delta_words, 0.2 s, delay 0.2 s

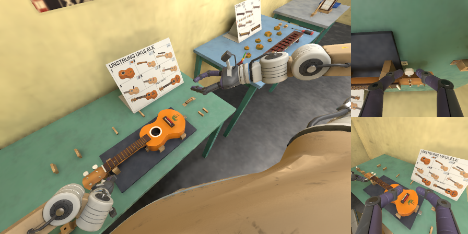R 75 356 405, -84 47 26, 29 0 96, 27, tips 0 -22 146, 0 21 146. L -295 634 122, -38 82 43, -75 0 -66, 27, tips 0 22 146, 0 -21 146. Base. Head -28 54. Camera 685, 0 81 58, 100 0 0

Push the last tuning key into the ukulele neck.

R right 0 open 1t500500500i500500500 L right 1 up 47 near 6 tipaway 1 ccw 4 tipright 3 open 1t500501500i500500500 B500500500
